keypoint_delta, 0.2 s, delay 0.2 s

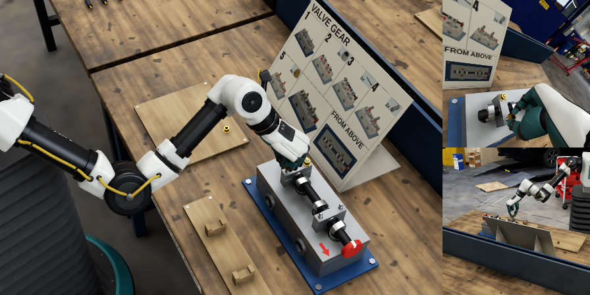R 154 1044 832, 0 100 0, 96 0 -28, 2, tips 16 35 124, 16 58 125, 7 45 63, -10 42 56, -22 42 51. Base. Camera 1197, 0 76 64, 100 0 0

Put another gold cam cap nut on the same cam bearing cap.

R500510500504499498495499501t501510497i501490497m500499501r500499501l500500500 B500500500
